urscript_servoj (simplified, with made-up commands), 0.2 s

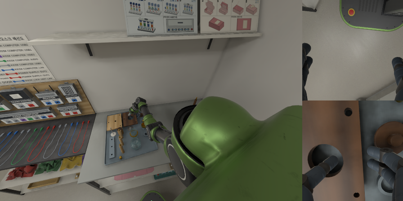R joints 27 37 52 40 -79 86, 684 -447 802, 15 -9 -98, -51 -86 0, 47, tips 0 -32 145, 12 31 146, -12 31 146. L joints -1 -55 130 0 -108 0, 74 220 742, 12 0 -99, -99 0 -12, 126, tips 0 75 145, 12 -74 147, -12 -74 147. Torso joints 601. Base. Head -47 41. Camera 90 -63 1616, 52 -55 -65, -73 -68 0
right: servoj([0.4628, 0.6424, 0.9137, 0.6994, -1.3794, 1.5017])
right: rq_move(160)
right: set_thumb([0.000, -0.032, 0.145])
right: set_index([0.012, 0.031, 0.146])
right: set_middle([-0.012, 0.031, 0.146])
left: servoj([-0.0091, -0.9590, 2.2694, 0.0024, -1.8826, 0.0060])
left: rq_move(0)
left: set_thumb([0.000, 0.075, 0.145])
left: set_index([0.012, -0.074, 0.147])
left: set_middle([-0.012, -0.074, 0.147])
set_torso([0.601])
set_base([0.000, 0.000, 0.0000])
set_head([-0.8167, 0.7103])

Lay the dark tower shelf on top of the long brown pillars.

right: servoj([0.4642, 0.6441, 0.8919, 0.7023, -1.3641, 1.4869])
right: set_thumb([0.000, -0.033, 0.145])
right: set_index([0.012, 0.032, 0.146])
right: set_middle([-0.012, 0.032, 0.146])
set_base([0.000, 0.000, 0.0004])
